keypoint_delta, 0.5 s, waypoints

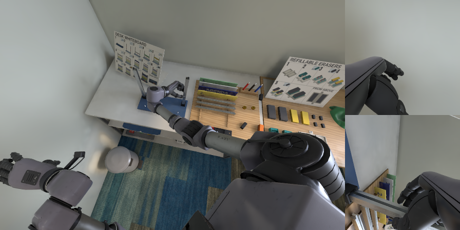R 73 704 463, 86 49 -14, 16 2 99, 26, tips 15 25 124, 22 67 125, 5 67 125, -11 40 61, -28 39 54. L -475 472 34, -66 71 26, 72 69 -9, 96, tips 15 12 123, 26 -105 124, 5 -106 125, -16 -106 122, -40 -102 103. Base. Camera 869, 0 92 40, 100 0 0

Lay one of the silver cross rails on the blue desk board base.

R461476495488517493490520504t500498500i500503500m500504500r500500505l500499505 B500500500
